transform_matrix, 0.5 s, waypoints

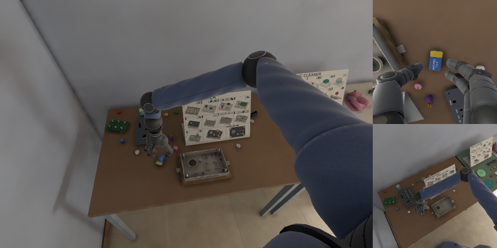R 699 -2 78, -1 0 -100, 46 89 0, 52, tips 0 -38 177, 15 37 178, -15 37 178. Base. Camera 137 -22 923, 66 -15 -74, -23 -97 0
matrix: -0.889 0.458 -0.010 0.699 0.458 0.889 0.001 -0.002 0.009 -0.004 -1.000 0.078; gripper: 0.052; thumb: 0.000 -0.038 0.177; index: 0.015 0.037 0.178; middle: -0.015 0.037 0.178
base: 0.000 0.000 0.000

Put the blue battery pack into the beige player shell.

matrix: -0.868 0.497 0.000 0.700 0.497 0.868 0.001 0.000 0.000 0.001 -1.000 0.027; index: 0.015 0.036 0.179
